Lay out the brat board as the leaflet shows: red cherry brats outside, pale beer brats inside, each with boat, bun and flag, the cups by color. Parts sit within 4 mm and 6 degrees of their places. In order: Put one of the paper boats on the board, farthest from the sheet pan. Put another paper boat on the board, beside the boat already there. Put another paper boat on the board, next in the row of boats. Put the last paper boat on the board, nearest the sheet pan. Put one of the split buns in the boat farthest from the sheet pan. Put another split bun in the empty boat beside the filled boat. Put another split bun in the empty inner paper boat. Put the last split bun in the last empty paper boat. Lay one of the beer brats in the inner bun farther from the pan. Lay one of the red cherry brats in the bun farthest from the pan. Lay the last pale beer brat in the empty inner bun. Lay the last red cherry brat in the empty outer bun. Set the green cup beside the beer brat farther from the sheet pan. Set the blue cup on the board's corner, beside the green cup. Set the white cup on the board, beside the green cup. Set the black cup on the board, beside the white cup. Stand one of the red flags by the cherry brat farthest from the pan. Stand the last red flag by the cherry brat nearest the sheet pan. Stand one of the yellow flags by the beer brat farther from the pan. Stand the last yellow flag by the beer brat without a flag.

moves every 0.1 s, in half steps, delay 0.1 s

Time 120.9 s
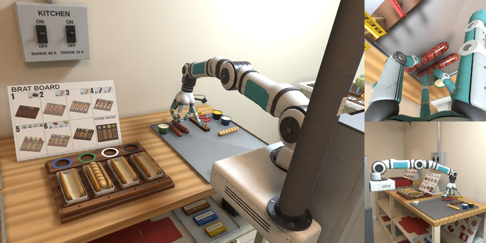C526 R511656575489599491419486443040t500472646i610464632m517523646r483523646l388464630e555568489

R503522497
R503530497
R503530495
R503524495502500501500
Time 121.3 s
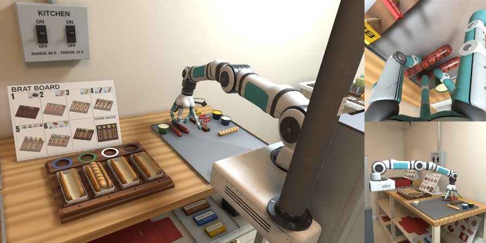C526 R512661575489599491419486443040t500472646i610464632m517523646r483523646l388464630e555571489

R503518497
R501514498
R501514498
R501506498500500500500
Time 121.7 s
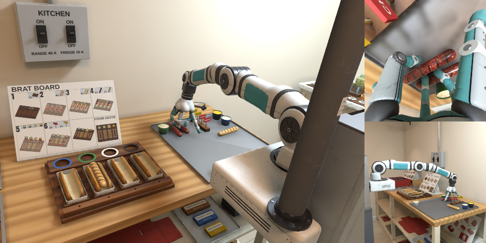C526 R512666575488599492419486443040t500472646i610464632m517523646r484523646l388464630e555573489

hold
hold
Rt500501500i503499497m500499500
R501498498t500504500m497496500r502497500
Rt500508500m495494500r504494500
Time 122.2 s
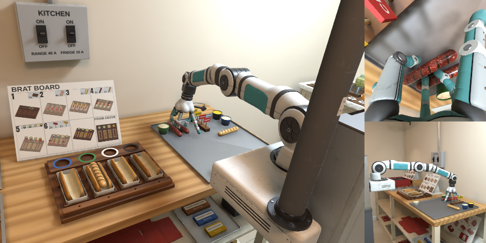C526 R512666575488599492419486443040t500472646i610464632m517523646r484523646l388464630e555574489

Rt500510500m494491500r506491500
Rt500511500m493491500r507491500
Rt500501499i502499498m500499499r500500499
Rt500504497i500499500m499497497r501498497l501500501
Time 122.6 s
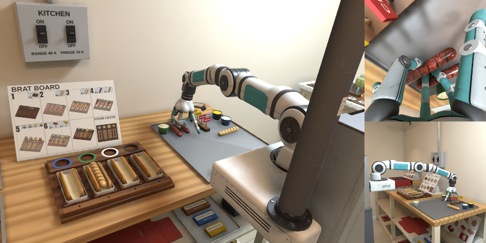C526 R512666575488599492419486443026t500479648i611464631m512517648r488518648l388464630e555575489

Rt500504496i497501503r500497497l504501503
Rt500508497i495502504m498495498r502495498l506502505
Ri495502504l505502505
Ri496501503r502495499l506502505
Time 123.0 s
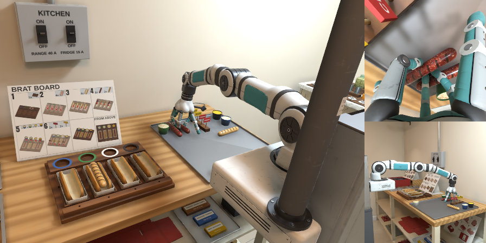C526 R512667575488599492419486443026t500479647i607465635m512517646r488518646l393465634e555575489

Ri494502504m498494498
Ri494502504l502501502
R501496498
R501482498i495502503r501495498
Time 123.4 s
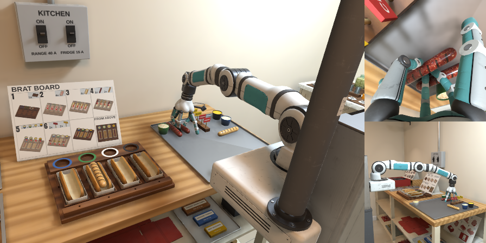C526 R512666575488599492419486443026t500479647i600467639m512517647r488518647l398467639e555575489

R501466496
R493448483
R481442468
R463448442500502500500
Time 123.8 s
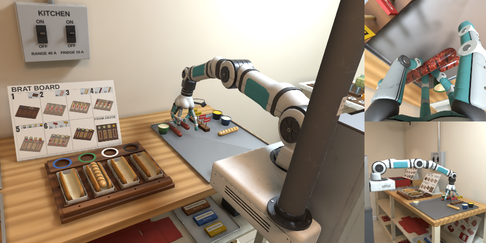C526 R509657572488599492419486442026t500479647i597469641m512517647r488517647l397467638e554561487

R449466419
R440478409
R438486409
R438490409i499500501m499495498r501495498
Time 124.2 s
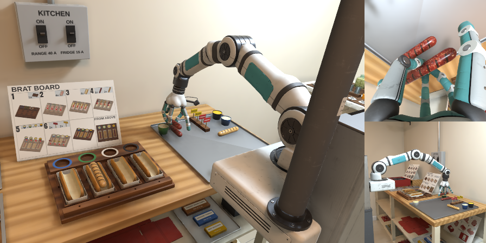C526 R498652556488599493419486443026t500479647i596469641m512517647r488517647l397467638e549546481

R440492409500502500500
R440492409
R438490409
R438490409498500501500
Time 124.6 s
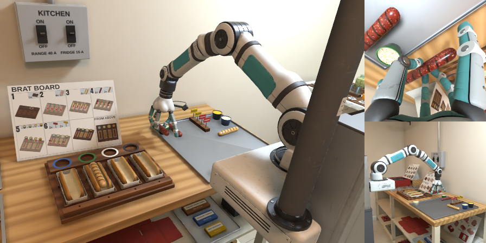C526 R484651536488599493418486444026t500479647i596469642m512517647r488517647l397467638e543534471

R440490409498502501500
R440492409m500495498r500495498
R440490409
R440490409
